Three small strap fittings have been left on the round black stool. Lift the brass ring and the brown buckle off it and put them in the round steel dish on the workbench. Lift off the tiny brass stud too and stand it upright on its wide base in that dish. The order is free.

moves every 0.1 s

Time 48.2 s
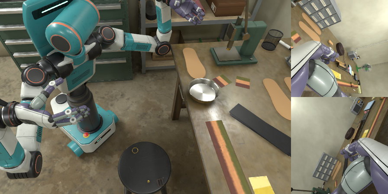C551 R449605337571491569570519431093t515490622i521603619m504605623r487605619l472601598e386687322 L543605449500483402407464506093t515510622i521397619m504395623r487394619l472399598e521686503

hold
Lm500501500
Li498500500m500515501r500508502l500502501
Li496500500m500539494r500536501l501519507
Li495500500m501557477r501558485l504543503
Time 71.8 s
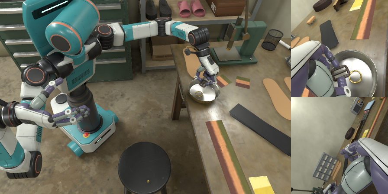C551 R449605337571491569570519431093t515490622i521603619m504605623r487605619l472601598e386687322 L567678417486598484426500567008t517473604i518433605m507467574r492470567l483469560e523661511

L510504512
L503500504
L500499500500500499500
Lt500498499i501504498m500500501r499500500l501500501
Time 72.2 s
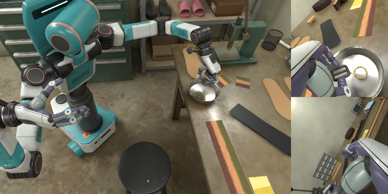C551 R449605337571491569570519431093t515490622i521603619m504605623r487605619l472601598e386687322 L570680420486598485428500569008t517473604i518433605m507467573r492470566l483469559e523661512

L500501500501500499500m500500503r499500501l501499503
L502509498503500497500m500500504r499500502
L503517496506500495500l501500503
L503521496507500494500
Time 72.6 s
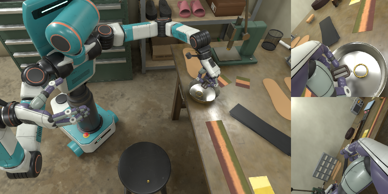C551 R449605337571491569570519431093t515490622i521603619m504605623r487605619l472601598e386687322 L571685419491599491428500569008t517473604i518433605m507467577r492470569l483469562e523662511

L502519498506501494500
L500516499e500501501
L500513499501500499500
L500509500
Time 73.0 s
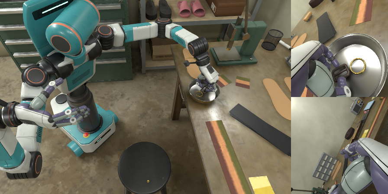C551 R449605337571491569570519431093t515490622i521603619m504605623r487605619l472601598e386687322 L572692418495600495428500570008t517473604i518433605m507467577r492470570l483470562e523663511

L500506501
L500504501
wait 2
Lt500498499i500502500r500500499l500500501
Lt500500501i500500501r500500501l500500501
Lt500501500i500499500r499500500l501500500
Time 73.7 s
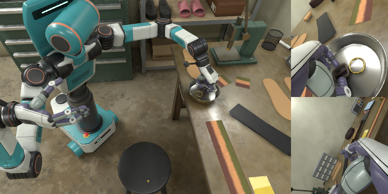C551 R449605337571491569570519431093t515490622i521603619m504605623r487605619l472601598e386687322 L572692418496600495428501570008t517473605i518433604m507467577r492470570l482470563e523663511

Lr500500499l501500500
Lt500502499i500498500r500500499
Lt500502500i500497501
Lt499504500i499494501
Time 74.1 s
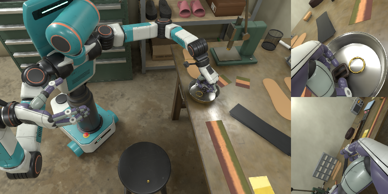C551 R449605337571491569570519431093t515490622i521603619m504605623r487605619l472601598e386687322 L572693418496600495428500570011t517476605i519431604m507467577r492470570l482470562e523664511

hold
hold
Li500500501
L499494501t500501501i500501500
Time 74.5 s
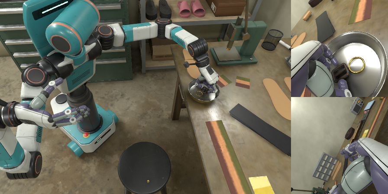C551 R449605337571491569570519431093t515490622i521603619m504605623r487605619l472601598e386687322 L572693418495600495428500570016t517478604i518428605m507467577r492470570l482470562e523664511

L499485501
L498475502m500499502r500500501l500499502
L496466504t500499499m500498506r500499503l500499505
L495471504i499499500m500498507r500500505l500499505
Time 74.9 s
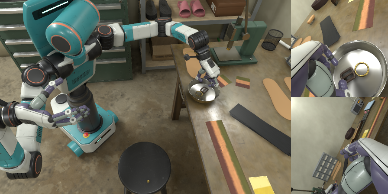C551 R449605337571491569570519431093t515490622i521603619m504605623r487605619l472601598e386687322 L570681420496600495428500570016t517478605i518428604m507466581r492470573l482469565e524661511

L497486502m499498506r500500504l500499506
L500497500i499499501r500499503l500499503
Lm500499502r500499502l500499502
Lr499499502l500499502
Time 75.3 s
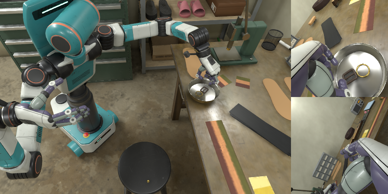C551 R449605337571491569570519431093t515490622i521603619m504605623r487605619l472601598e386687322 L570680420495600495428500570017t517477604i517427605m506464585r492469577l482468569e524660510

L492497495499499500500t501497500i501503500m500499501
L479494485499498501500t501495500i501505500
L467492476498497502500i501505500
L461494471496497504500i500505500e505498487
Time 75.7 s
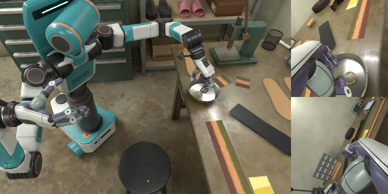C551 R449605337571491569570519431093t515490622i521603619m504605623r487605619l472601598e386687322 L560677412493599492426500567010t517473604i518432605m506464586r491469578l481468570e525660508

L460498470494497505500t500498500e504499488
L460502469493497506500t500498500
L460508469493497506500t500501499i500501499
L462513469494497506500t500498498i501506497m500501499r500500498l501500499
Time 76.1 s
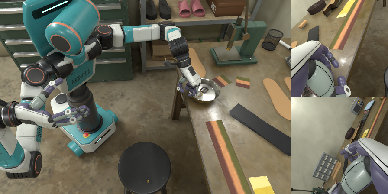C551 R449605337571491569570519431093t515490622i521603619m504605623r487605619l472601598e386687322 L542680398486597482423500563008t517472604i518434605m506464586r491469578l481468570e527662501

L463518470495497505500t500501500i500501500m500500501r501500500l501500501
L465521470496496503500t500499500i500501500m500500501l501500501
L467525470498496501500t500499501i499497501e504512472
L469529470499497500500e503513469
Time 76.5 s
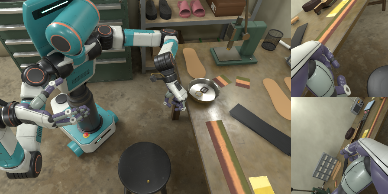C551 R449605337571491569570519431093t515490622i521603619m504605623r487605619l472601598e386687322 L527690384483596477419500559006t517470604i518435605m506464587r492469579l482468571e529667490

L471532470500497500500i500499500r499500499
L474534471500496500500
L476536472500496500500
L479538473500497500500
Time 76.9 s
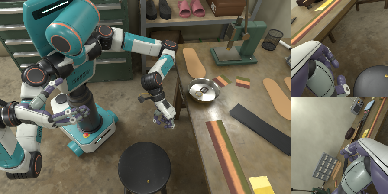C551 R449605337571491569570519431093t515490622i521603619m504605623r487605619l472601598e386687322 L516706371484596476416500554005t517470604i518435605m506464587r491469578l482468571e528676475

L481540473499497500500e492522471
L482540474499496500500e490521472
L484541474501496499500
L485542474503497498500
